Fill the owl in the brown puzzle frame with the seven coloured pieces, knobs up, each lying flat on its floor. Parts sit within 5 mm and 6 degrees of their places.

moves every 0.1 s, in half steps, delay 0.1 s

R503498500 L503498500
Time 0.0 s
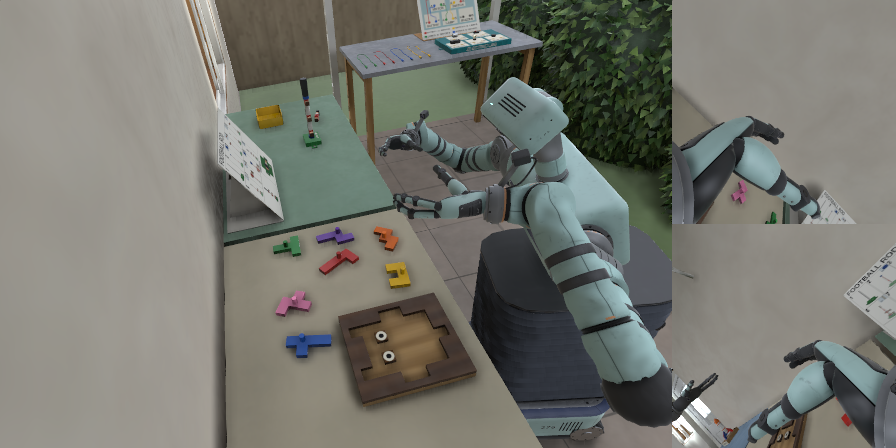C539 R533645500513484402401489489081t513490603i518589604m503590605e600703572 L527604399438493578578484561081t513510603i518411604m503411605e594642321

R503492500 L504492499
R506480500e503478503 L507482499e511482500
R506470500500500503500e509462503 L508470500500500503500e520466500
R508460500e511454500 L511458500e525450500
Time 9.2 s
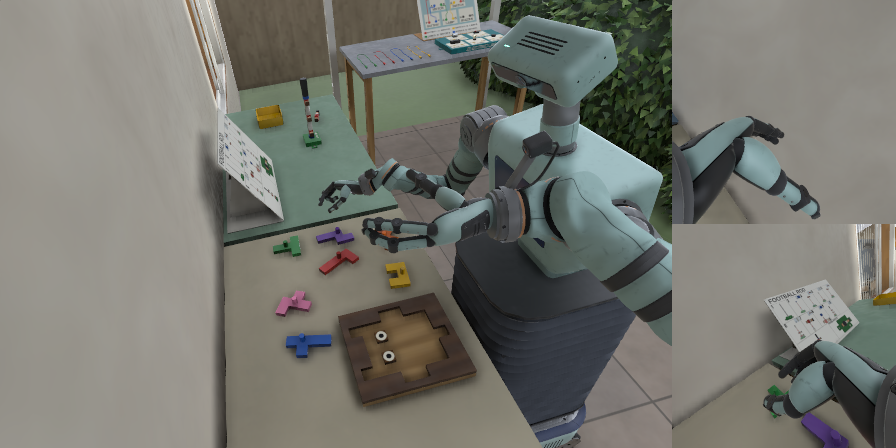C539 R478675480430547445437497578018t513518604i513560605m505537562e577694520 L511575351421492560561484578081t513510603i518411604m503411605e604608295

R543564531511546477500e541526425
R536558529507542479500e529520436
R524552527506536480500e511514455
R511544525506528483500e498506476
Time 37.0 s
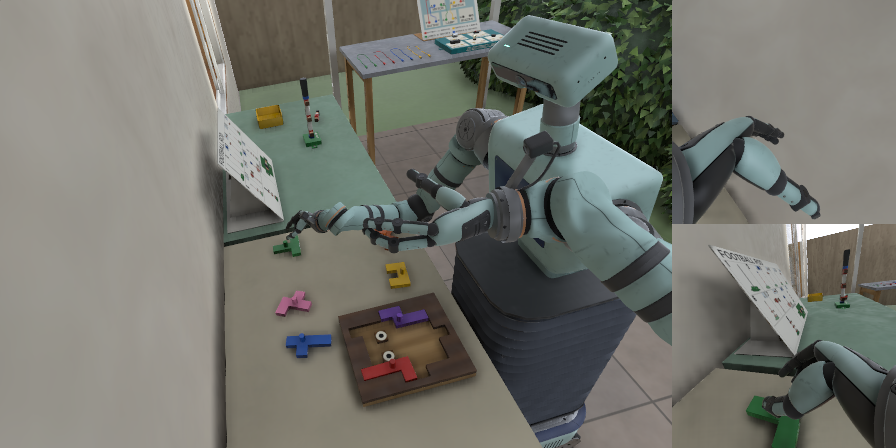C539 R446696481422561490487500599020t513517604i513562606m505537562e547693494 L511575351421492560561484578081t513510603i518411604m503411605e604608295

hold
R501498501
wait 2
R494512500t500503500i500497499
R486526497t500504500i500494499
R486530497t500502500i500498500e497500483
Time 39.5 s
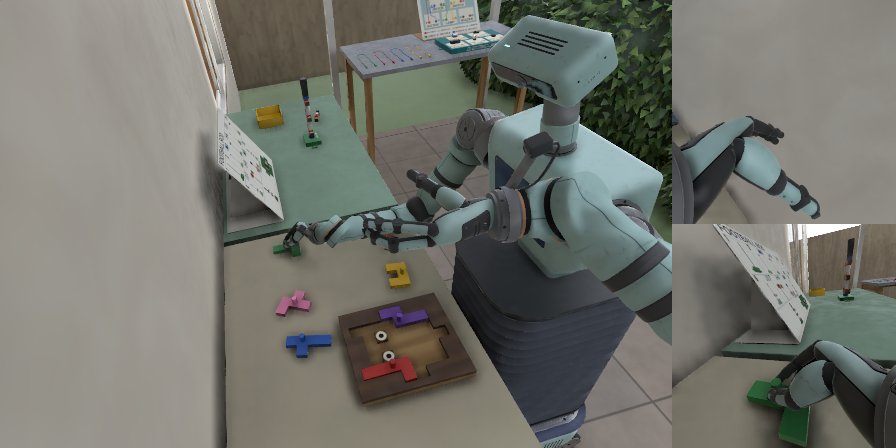C539 R443706480422561490487500599003t513528605i513550606m505537562e546693491 L511575351421492560561484578081t513510603i518411604m503411605e604608295

R501476501m500500497
R501462501t500508498i501493498
R503454503t501505499i501496499m500500497
R501456501
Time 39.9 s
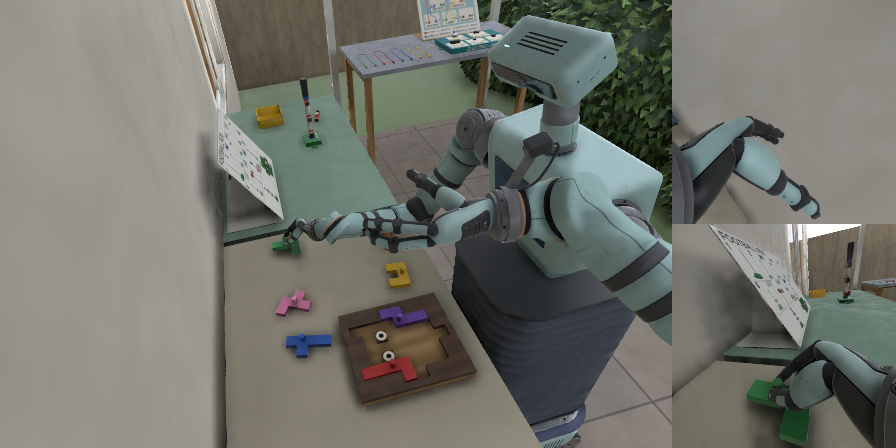C539 R443702480422561490487500599003t512528604i513550605m505537558e546693491 L511575351421492560561484578081t513510603i518411604m503411605e604608295

R501462501e487494499
R501476501t501505499
hold
hold
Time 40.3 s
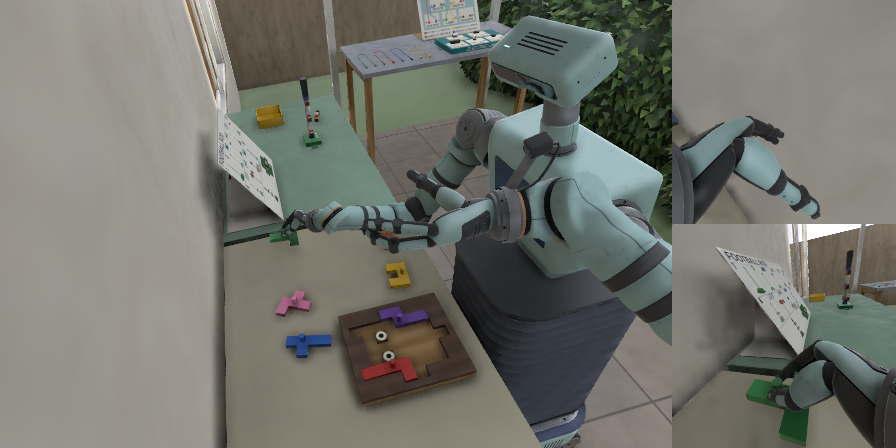C539 R443694480422561490487500599003t513528604i514550605m505537556e544692490 L511575351421492560561484578081t513510603i518411604m503411605e604608295

hold
R517496486500488500500
R532494467500472500500
R542492457499460499500
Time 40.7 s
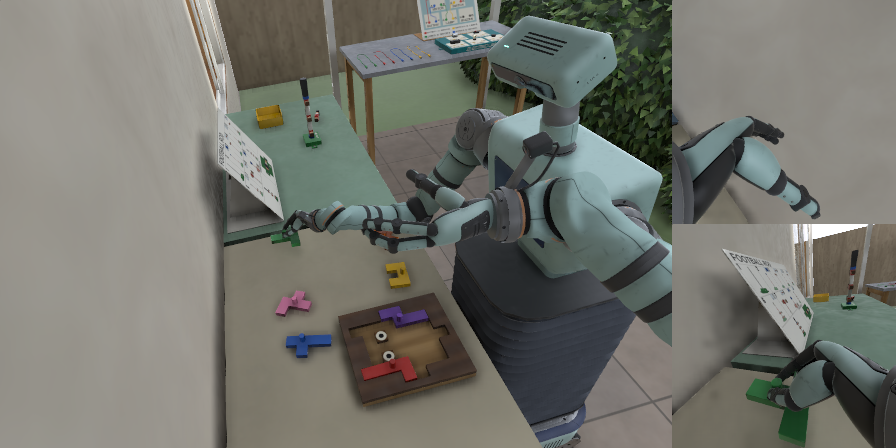C539 R444694479422562487483500599003t513528605i514550605m505537556e546692491 L511575351421492560561484578081t513510603i518411604m503411605e604608295

R549492450499450499500e536508552
R553492446500444500500t501507498i500494498e531502565
R555492442499442499500i501493498e527496566
R555492442499442499500t501508498i501492498m500500499e517488565
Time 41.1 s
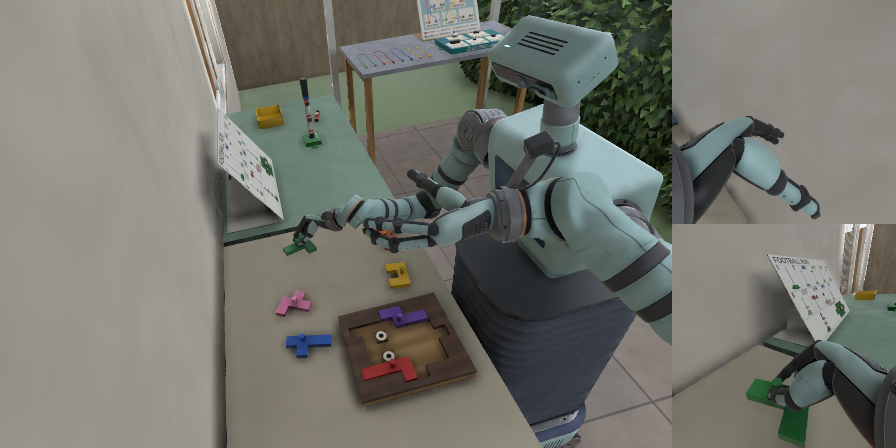C539 R456692465434562458446500584003t513528604i513550605m505537556e554695501 L511575351421492561561484578081t513510603i518411604m503411605e604608295

R555492439499440499500t501509497m500500498e510480566
R555494439500440497500e500474565
R553494440501440499500i501491497m500500498e490468561
R553494440501440499500t501508498e481462557
